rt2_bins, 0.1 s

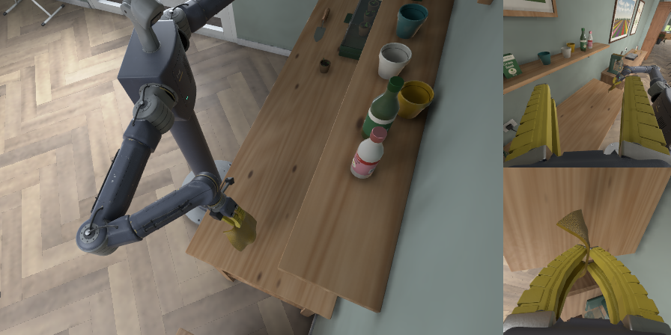R 336 -550 185, 35 -14 -93, 87 -33 38, 2. L 467 278 746, 29 -95 -14, -94 -30 12, 110. Camera 495 -898 1260, -10 47 -88, 100 5 -9

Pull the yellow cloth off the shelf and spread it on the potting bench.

0 128 128 128 128 128 128 255 128 128 128 128 128 128 0
